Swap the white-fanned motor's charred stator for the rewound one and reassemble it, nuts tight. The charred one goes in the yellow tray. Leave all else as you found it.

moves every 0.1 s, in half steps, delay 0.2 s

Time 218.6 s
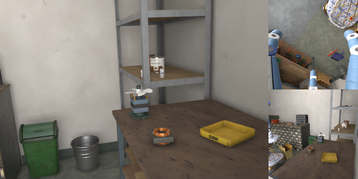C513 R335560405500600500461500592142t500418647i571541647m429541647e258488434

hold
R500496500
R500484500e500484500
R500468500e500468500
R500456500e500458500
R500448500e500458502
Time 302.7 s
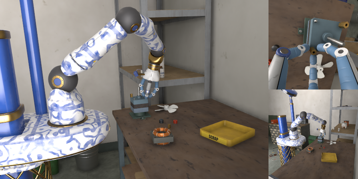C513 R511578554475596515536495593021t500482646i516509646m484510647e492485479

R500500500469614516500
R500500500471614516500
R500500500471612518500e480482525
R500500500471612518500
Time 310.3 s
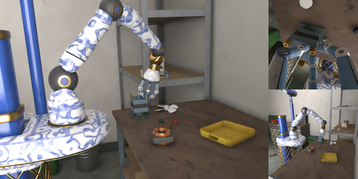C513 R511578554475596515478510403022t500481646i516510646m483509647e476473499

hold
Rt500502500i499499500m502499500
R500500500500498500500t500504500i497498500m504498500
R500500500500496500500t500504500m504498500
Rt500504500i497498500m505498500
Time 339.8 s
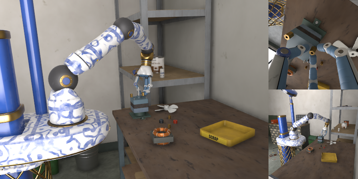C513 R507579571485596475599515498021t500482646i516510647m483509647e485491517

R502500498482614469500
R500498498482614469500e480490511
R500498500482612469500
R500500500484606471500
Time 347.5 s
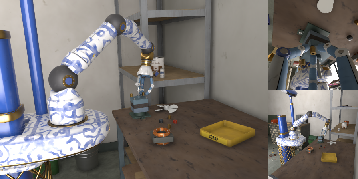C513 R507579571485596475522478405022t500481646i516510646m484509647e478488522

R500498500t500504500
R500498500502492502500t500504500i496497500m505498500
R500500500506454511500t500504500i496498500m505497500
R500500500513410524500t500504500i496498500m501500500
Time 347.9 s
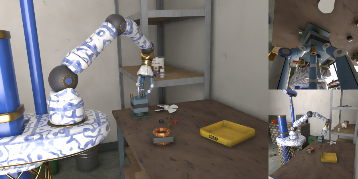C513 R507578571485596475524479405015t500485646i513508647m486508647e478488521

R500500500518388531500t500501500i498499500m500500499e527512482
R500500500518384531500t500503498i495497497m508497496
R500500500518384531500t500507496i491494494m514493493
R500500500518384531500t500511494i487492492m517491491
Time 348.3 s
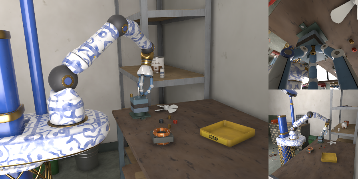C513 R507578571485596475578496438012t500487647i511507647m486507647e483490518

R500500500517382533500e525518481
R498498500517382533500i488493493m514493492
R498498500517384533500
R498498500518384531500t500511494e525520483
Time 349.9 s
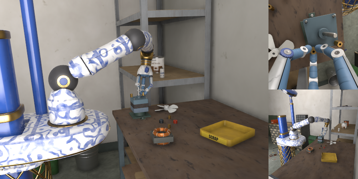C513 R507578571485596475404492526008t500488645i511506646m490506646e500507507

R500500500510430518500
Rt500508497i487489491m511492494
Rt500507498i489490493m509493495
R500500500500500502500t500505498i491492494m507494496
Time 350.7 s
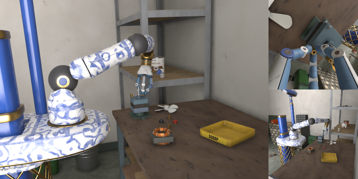C513 R507578571485596475410476463008t500489645i511507647m489506647e501510507

R500500500498502498500t500499500i501500500m499500500
R500500500498508498500i501501500m499501500
R500502500494544489500t500498500i502501500m498501500e498496500
R500500500487584478500t500497500
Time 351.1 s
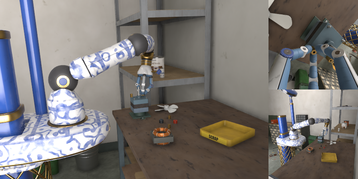C513 R507578571485596475409477465011t500488645i512507647m488507647e501510507

R498500500484604471500t500496500i503502499m496502499e489480505
R498500500484608471500i503502499m497501499
R500500500484610471500m498501500
R500498500482610471500i502501500m498501500e485476508
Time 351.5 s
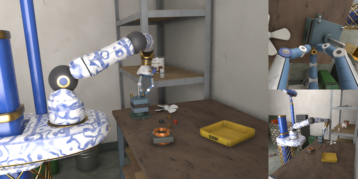C513 R507578571485596475403491524017t500484645i514509646m486508647e499506508

R500498500482608471500t500499501
R500500500484608471500t500498501
R500500500484610469500e485478508
R500498500484610469500
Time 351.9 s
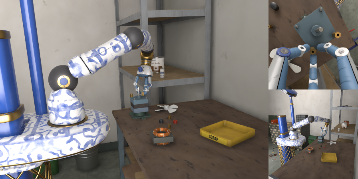C513 R507578571485596475451515586021t500483646i517510646m484509646e495501510

R500498500484608471500
R500500500484608471500
R500500500484608471500e482484512
R500500500484608471500
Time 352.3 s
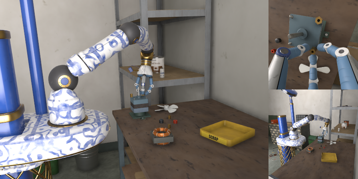C513 R507578571485596475530529591022t500481646i517510646m483510646e491496512

R500500498484608471500
R500498500484610471500
R500498500484608471500e482486514
R502498500484608471500
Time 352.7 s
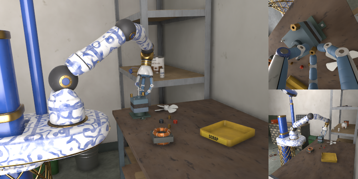C513 R507578571485596475590524537022t500481646i517510646m483510646e487493515

R500500500482608471500
R500500500484602471500
R500500500491566480500
hold
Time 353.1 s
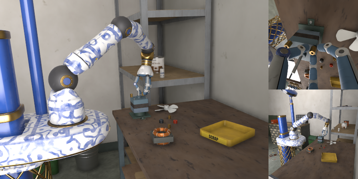C513 R507578571485595475591504459022t500481646i517510646m483510646e482490518

hold
hold
Rt500502500i499499500m502499500
R500498500500498502500t500504500i497498500m504498500
Rt500504500
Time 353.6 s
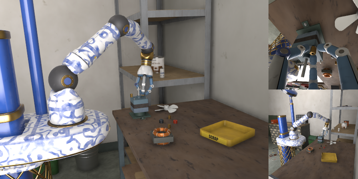C513 R507578571485596475581498442022t500481646i517510646m483510646e482489519

R500500500502492502500t500504500i497498500m504498500
R500500500506454511500t500504500i496498500m504498500e514506490
R500500500513414522500t500504500m500499500
R502500500516396529500t500504500i496498500
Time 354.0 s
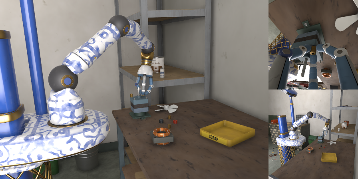C513 R507578571485596475585500447014t500486646i514508646m487508647e483490518

R500500500516392529500t500499500i496498500m500501499
R500500498516390529500t500503498i498498498m506498497e523518483
R500500498516390531500t500508496i494495496m512495495
R500500498516390531500t500513494i489493493m515491493
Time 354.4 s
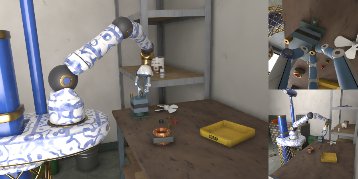C513 R507578572485596475596520521013t500486647i511507647m486508647e487493515

R500500500518390531500t500513494i488493493
R500498500518390531500m510492494e522520485
R500498500516392529500
R500500500516390529500
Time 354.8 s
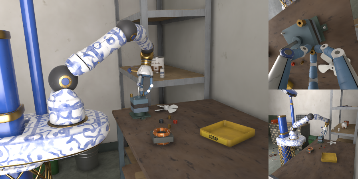C513 R507578571485596475545529584008t500487647i510505646m490506646e492497512

R500500500516390531500m508492495e520526489
R500498500516390531500
R500500498516392529500
R500500500516392529500t500512493i488492492e518526490
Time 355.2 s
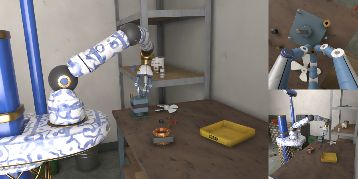C513 R507578571485596475465518592008t500487647i510506646m490506645e496501509

R500500500516390531500
R500500500516390531500
R500500500516390531500e513526494
R500500500516390529500
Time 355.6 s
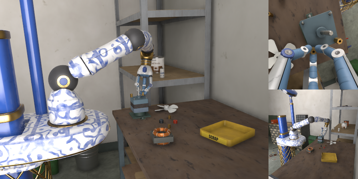C513 R507578571485596475408496539008t500488646i510507646m489506646e499506508

R500500500516392529500t500510495i488490491m509492494
R500500500516390531500e513530496
R500500500516390531500
R500500500516392531500
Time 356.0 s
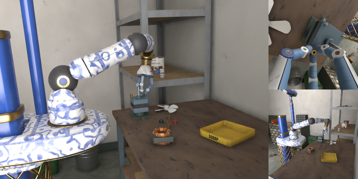C513 R507578571485596475411476460008t500489645i510508646m488505646e502512507

R500500500516398529500i489488492m512493494
R500496500510434518500e506518499
R498492500
R498494500500496502500
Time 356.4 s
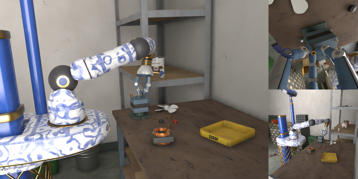C513 R507578571485596475468472410008t500489645i509507645m488505647e503516506

hold
hold
R500486498
R500470498
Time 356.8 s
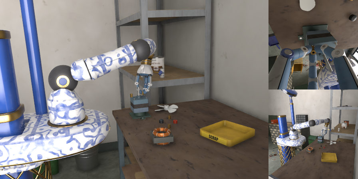C513 R507577571485596475473472408008t500488646i510506646m489505647e503516506

R500448500
R500434498500504498500
R501426482499522492500
R504432460498544486500
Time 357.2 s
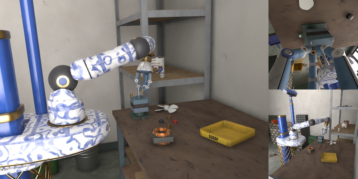C513 R507569571485596475473472408008t500488646i510506646m489505647e501511506

R507468438499568480500e503456422
R509508423499590476500e506464400
R510530415500600474500e499464393
R511536413499602476500e489460395
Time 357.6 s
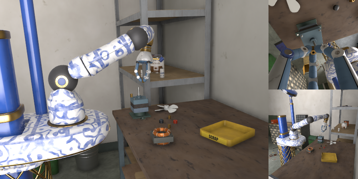C513 R508559562488597480437477426008t500488646i510506646m489505647e501501491

R509538412501602478500e480460400
R511536413503602480500e471460407
R511536413505604482500e462460412
R510538415506604485500e455460419
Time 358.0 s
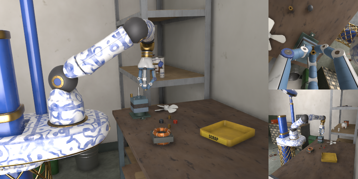C513 R511567544493599488401492489008t500488646i510506646m489505647e497493470

R508542414508604487500e452464428
R508546418508600489500i489490492m511495493e454468439
R507562434507580493500e471484460
R507578454505554495500e497504481
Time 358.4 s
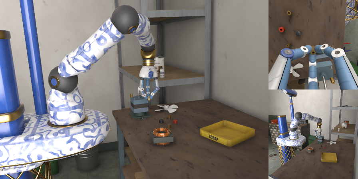C513 R513576526498600496420500561008t500488646i510506646m489505647e487485454

R503586476503528496500e518522499
R501584492500510498500e531532511
R500570500500502500500
R500552502
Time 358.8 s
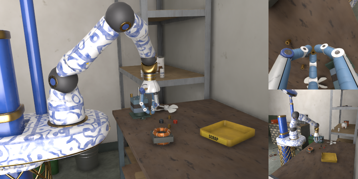C513 R514593517500600500446500584008t500488646i511505646m489506646e490489453

R500532500
R500520500t501510495m510494495
hold
hold
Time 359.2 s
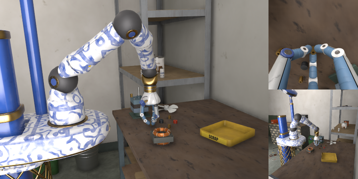C513 R514603518500600500446500584008t500488646i511505646m489506646e494493455

hold
Rt501508497i491493495m508495496
R500500500500502500500t500503499i497498499m503498499
Rt500499500i501500500m499500500
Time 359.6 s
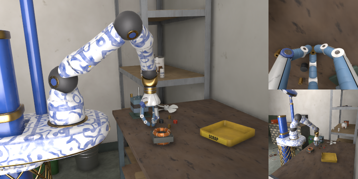C513 R514603518500600500446500584008t500488646i510505645m489505646e494493455

Ri501501500m499501500
Rt500498499i501501499m498501499
R500498500t500498500i502501500m498501500
R500488500t500495500i504502500m495503500
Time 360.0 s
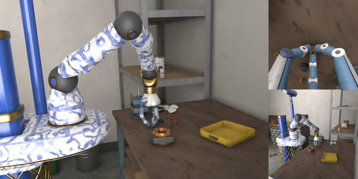C513 R514603518500600500447500585011t500486646i512506646m487506647e494493455

R500474500i505503501m496503500
R498454500i503503501
R498434502500502500500t500498500i502502501e471468488
R497414508498512498500e463460493
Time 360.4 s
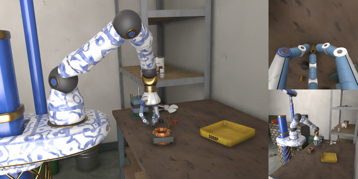C513 R514600518500600500447500585020t500482646i516508646m484509646e491489454

R493404517498524498500
R483402532499542496500
R478408543499560494500
R472422557497576490500
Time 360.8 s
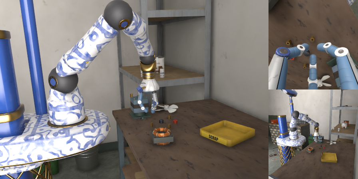C513 R513581520502600499458501591023t500480646i517509646m483509646e482479455

R468434566500590488500e447444575
R465448572502596486500e450454580
R463462572504598484500e454466578
R463472572507598483500e461476575
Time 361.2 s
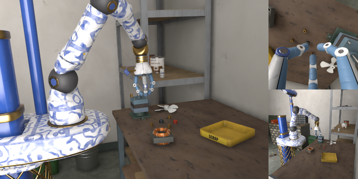C513 R507566532508600495515503599023t500480646i517509646m483509646e470467470

R463478572509598483500
R466480570509598481500
R465482572511596479500
R463482572513596478500
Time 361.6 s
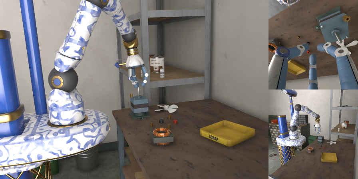C513 R499560547515598491576495565023t500480646i517509646m483509646e463463486

R464488570515596478500
R469512564515586478500e506518559
R472538555515572480500
R483558534510546487500
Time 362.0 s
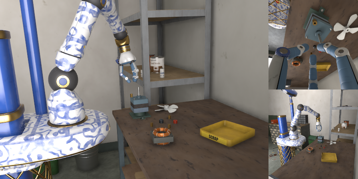C513 R492557562522597486598478500023t500480646i517509646m483509646e461465499

R492564513
R498556502
R500540500502500500500
R500522498
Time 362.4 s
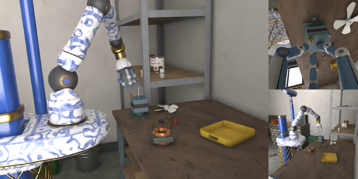C513 R489569568525596484592472472023t500480646i517509646m483509646e465470507

hold
hold
hold
R502506500
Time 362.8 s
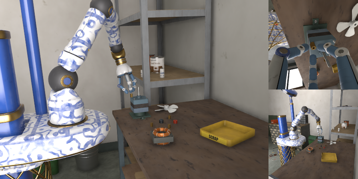C513 R489574568525596485592472472023t500480646i517509646m483509646e466470508

R502512498500502500500
R505516497500504498500
R505518497
R505518497502502500500
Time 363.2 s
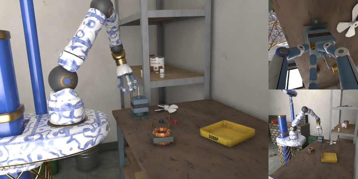C513 R489575568525596485592472471023t500480646i517509646m483509646e466471509

R505514497502502500500
R502508498
hold
hold
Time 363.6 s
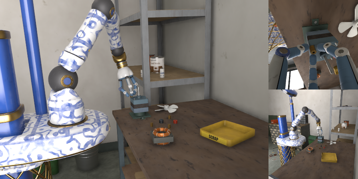C513 R490579567525596485591472469023t500480646i517509646m483509646e467472510

hold
Rt500504500i496498500m504498500
R500498500500498500500
Rt500504500i496498500
Rt500504500i495498500m504498500
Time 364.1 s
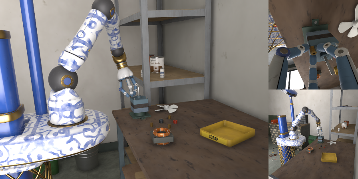C513 R490579567525596485591471470018t500483646i515508647m485508646e467472510

R500500500t500504500i496498500m504498500
R500500500498492502500t500504500i496498500m504498500
R500500500487452508500t500501500i499499500m501500500e519508495
R500500500476410515500t500505497i492495495m508496495
